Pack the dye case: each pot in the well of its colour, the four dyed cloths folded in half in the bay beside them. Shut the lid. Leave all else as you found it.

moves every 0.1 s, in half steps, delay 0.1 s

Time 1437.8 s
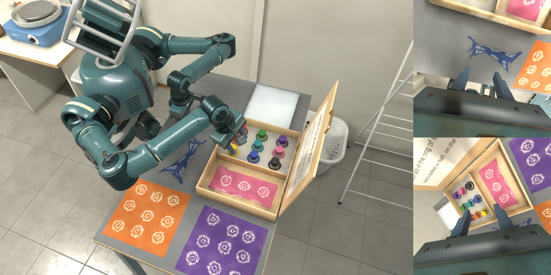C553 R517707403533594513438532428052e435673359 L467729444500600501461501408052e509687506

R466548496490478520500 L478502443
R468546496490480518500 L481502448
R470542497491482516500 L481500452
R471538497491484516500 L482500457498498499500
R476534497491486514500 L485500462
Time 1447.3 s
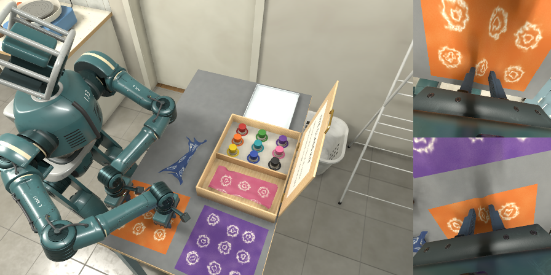C553 R456771364501600500464501407030e396698322 L411770380500600500464500407031e453706443

R498506499502500501494 L501508503502500501494
hold
R499506502
L502506501
R499508502499500502494 L502506501502500501493
hold
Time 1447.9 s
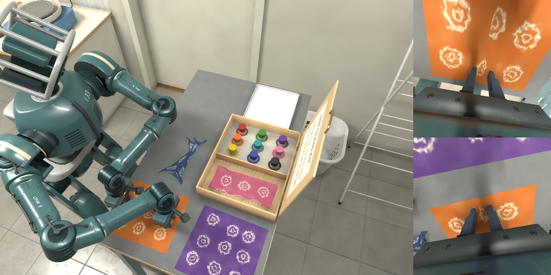C553 R456771364501600501464501407024e396698322 L411770380500600500463500407026e453706443

R497506501 L501508503
R498506499502500501500
R498506499502500501495 L501506503501500498494
hold
R499508502
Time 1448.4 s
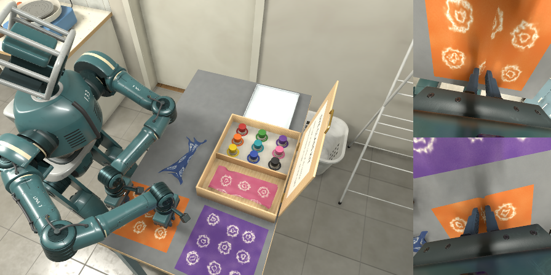C553 R456771364501600501464501407014e396698322 L411770380501600500463500407014e453706442

L501508503
R499506502500500500495 L501508503502500501495
hold
R497508501502500501497
L502506501
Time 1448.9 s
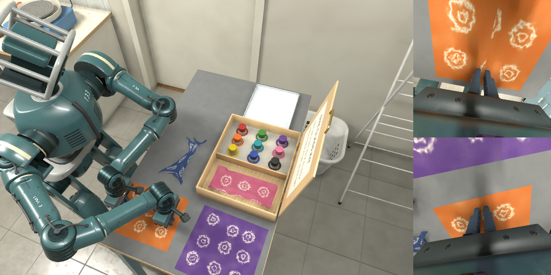C553 R456771364501600500464501407006e396698322 L411770380501600500463500407009e453706442

R498506499 L502506501502500501495
R498506499499498502495
L501508503
R499506502500500500500
hold
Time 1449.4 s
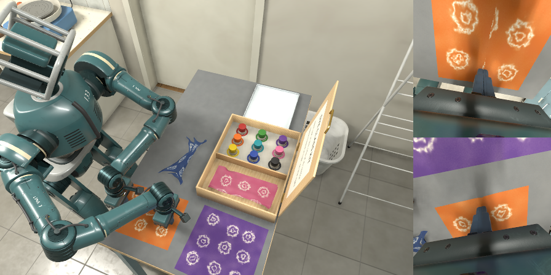C553 R456771364501600501464501407000e396698322 L411770380500600500463501407000e453706442

L501506503
R500508500
hold
L501508503
R499506502
hold
hold
hold
L501506503
hold
hold
L501508503
hold
hold
hold
R499508502
L501506503
hold
R499506502
L501508503
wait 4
L501506503
hold
hold
L501508503
hold
hold
R500508500
hold
L501506503
R499506502
L501508503
hold
hold
hold
L501506503
hold
hold
L501508503
hold
hold
R499508502
hold
L501506503
hold
hold
R499506502
R499504502 L501504503
R500500500 L501500503
R500498500 L502496501
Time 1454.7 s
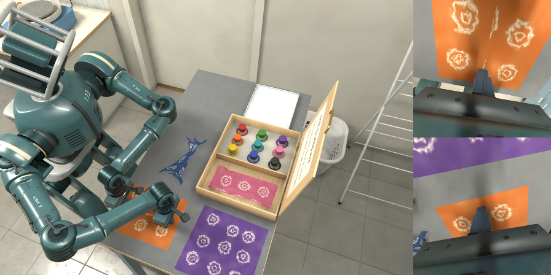C553 R456771364501600500464501407000e396698322 L411770380501600500463501407000e453706443

R500492500 L500492500500498500500
R500486500 L500488500
R500486500 L500488500
R500488500 L500488500
R500492500 L500490500
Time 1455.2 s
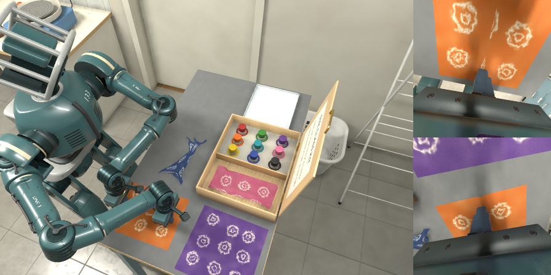C553 R456768364501600501464501407000e395697322 L412768381501600501464501407000e453705443

R500494500 L500494500
hold
hold
hold
R500506500 L500504500
R500514500 L500512500
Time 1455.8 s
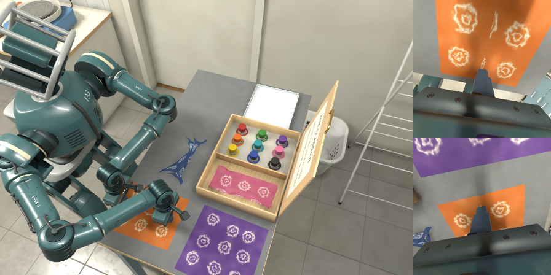C553 R456767364501600501464501407000e395696321 L411767381500600501464501407000e453704443

R500520500 L500520500
R500522500 L500522500
R500518500 L500518500
R500510500 L500510500
hold
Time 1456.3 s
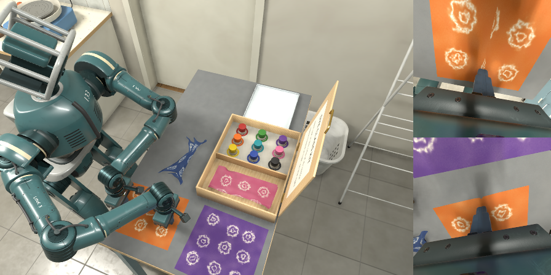C553 R456771364501600501464501407000e396698322 L411770381501600501464501407000e453706443

R500506500 L500506500
hold
R500504500 L500504500
R497504501
R496502501 L497504501
R493502502 L493502502
R489502503 L488502505500502500500
R484504505499502502500 L485504508
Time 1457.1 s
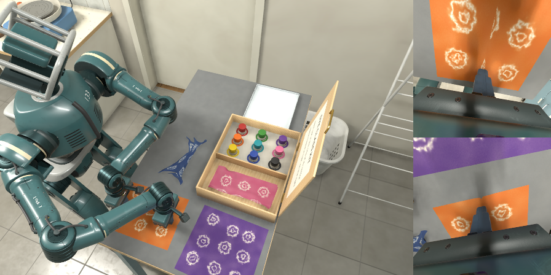C553 R455771365501600501464501407000e395698321 L411770381501600500464501407000e453706442

R479504506 L481504509502502501500
R477502506502502501500 L478502510501502503500
R475504507502502501500 L477504512
R477504507500502500500 L477504512500502500500
R477504506499502502500 L477504512502504501500
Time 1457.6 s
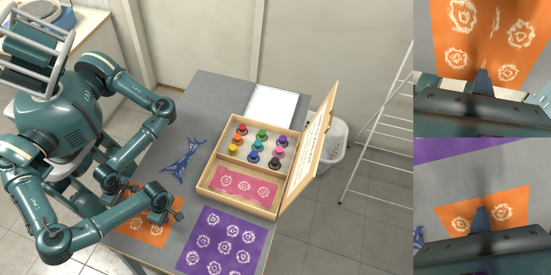C553 R450771366501600501463501407000e393698320 L407770383500600500463500407000e452706442

R478504504 L481504509
R482504505499502502500 L483504507
R486504504 L487504507
R489504503 L490504505
L492504504500502500500
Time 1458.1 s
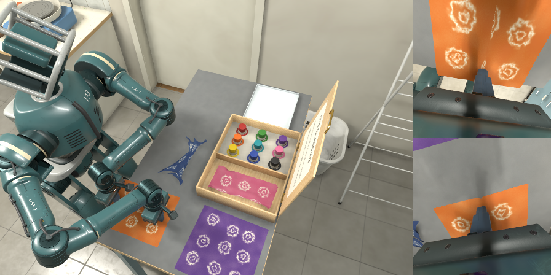C553 R446771367501600500461501408000e391698318 L402770385501600501461501408000e451707441

hold
hold
L497502501501500503500
hold
hold
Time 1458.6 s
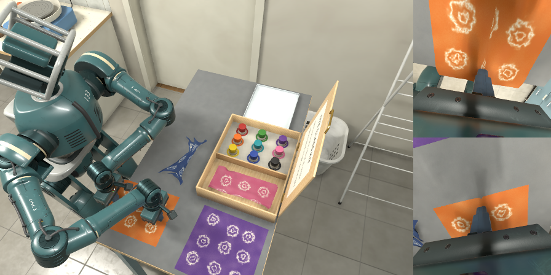C553 R446771367501600500461501408000e391698318 L402770385501600500460501408000e451707440

hold
R496500499 L499500502
R496496499 L499494502
R498488499 L500488500
R502482501 L500484500
R502480501 L500482500
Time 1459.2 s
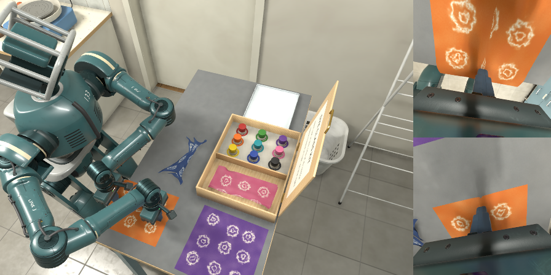C553 R445770367501600500461501408000e391697318 L402769385500600501461501408000e451706441

R500480500 L500480500
R500486500 L500486500
R500492500 L500492500
R501494498503502499500 L502494501501502498500
R499494496503504499500 L501492503503504499500
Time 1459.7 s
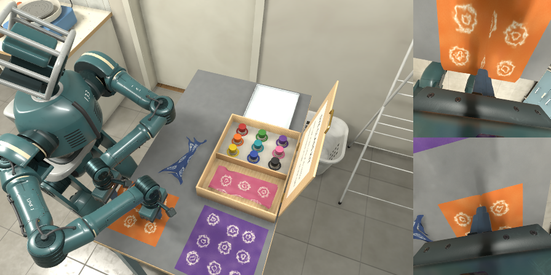C553 R445766367501600500461501408000e390695318 L402765385500600501460501408000e452704441

R497490495504508499500 L503490505504508499500
R496488492507512498500 L504488508507510498500
R495486488510516495500 L507486511510514495500
R493484487511518493500 L508484513511520493500
R492484485513524493500 L511482518513524493500
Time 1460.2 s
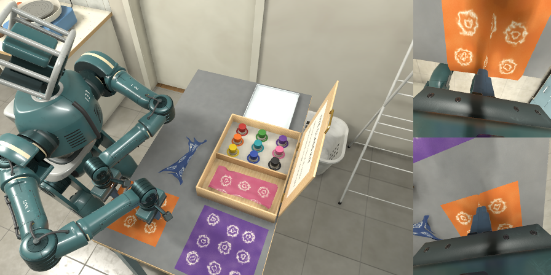C553 R445763365503600506453507412000e386695315 L403762387503600506453507412000e451701440

R491484482515526492511 L515484519513526492511
R490486484516528490500 L519484520514528490500
R492486485514528488517 L523486522514528488515
R493486487512528487500 L526486523514528488500
R495488490512530487508 L529488522515530486508
